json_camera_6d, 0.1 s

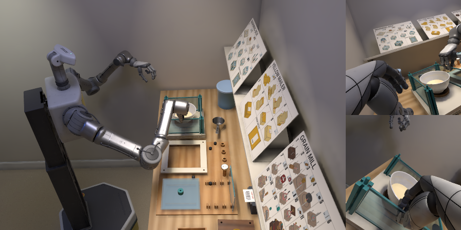R 53 28 2009, 9 72 69, 2 -70 72, 0, tips 17 42 134, 25 57 135, 7 57 135, -11 47 60. L -158 -246 2221, 42 89 18, -87 33 38, 40, tips 14 -23 134, 26 -79 135, 7 -79 135, -11 -43 71. Base. Camera 1432, -6 -78 -63
{"right": {"position": [0.053, 0.028, 2.009], "rotation": [-0.996, 0.056, 0.076, 0.016, -0.697, 0.717], "gripper": 0.000, "thumb": [0.017, 0.042, 0.134], "index": [0.025, 0.057, 0.135], "middle": [0.007, 0.057, 0.135], "ring": [-0.011, 0.047, 0.060]}, "left": {"position": [-0.158, -0.246, 2.221], "rotation": [-0.277, 0.313, -0.908, -0.865, 0.330, 0.378], "gripper": 0.040, "thumb": [0.014, -0.023, 0.134], "index": [0.026, -0.079, 0.135], "middle": [0.007, -0.079, 0.135], "ring": [-0.011, -0.043, 0.071]}, "base": [0.000, 0.000, 0.000]}

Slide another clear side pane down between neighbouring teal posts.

{"right": {"position": [0.053, 0.029, 2.010], "rotation": [-0.996, 0.055, 0.076, 0.016, -0.696, 0.718], "gripper": 0.000, "thumb": [0.017, 0.041, 0.133], "index": [0.026, 0.058, 0.135], "middle": [0.007, 0.058, 0.135], "ring": [-0.011, 0.046, 0.061]}, "left": {"position": [-0.158, -0.246, 2.221], "rotation": [-0.277, 0.313, -0.908, -0.865, 0.330, 0.378], "gripper": 0.040, "thumb": [0.014, -0.023, 0.134], "index": [0.026, -0.079, 0.135], "middle": [0.007, -0.079, 0.135], "ring": [-0.011, -0.043, 0.071]}, "base": [0.000, 0.000, 0.000]}
